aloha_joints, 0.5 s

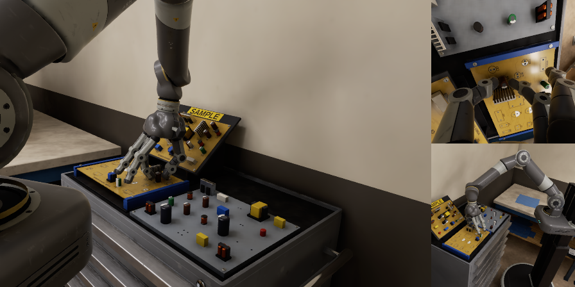R joints 19 48 30 90 -38 62 -136, 645 47 46, -9 9 -99, -71 69 12, 19, tips 0 -21 175, 30 95 177, 0 21 178, -30 104 173. Torso joints 899. Base. Camera -177 -329 378, 93 25 -26, 27 -96 5
[0.333, 0.839, 0.531, 1.567, -0.660, 1.086, -2.367, 0.13, 0.000, -0.021, 0.175, 0.030, 0.095, 0.177, 0.000, 0.021, 0.178, -0.030, 0.104, 0.173, 0.899, 0.000, 0.000, 0.000]

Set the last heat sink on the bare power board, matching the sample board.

[0.344, 0.817, 0.540, 1.564, -0.660, 1.116, -2.396, 0.15, 0.000, -0.024, 0.175, 0.030, 0.121, 0.160, 0.000, 0.022, 0.178, -0.030, 0.124, 0.158, 0.899, 0.000, 0.000, 0.001]
